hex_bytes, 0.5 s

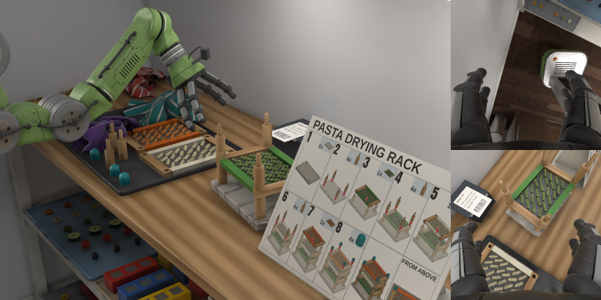R -60 617 1612, 54 80 -25, -42 0 -91, 126, tips 18 -85 140, 18 85 140, -18 85 140, -18 -85 140. L -946 735 1898, 0 100 0, 81 0 -58, 126, tips 18 74 147, 18 -74 147, -18 -74 147, -18 74 147. Base. Camera 803, -2 41 91, 100 5 0

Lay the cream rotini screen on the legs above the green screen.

6AC75986359E6BABA3000800800800800800800800800800800800800800800800800800800000800800800800800800800800800800800800800800800
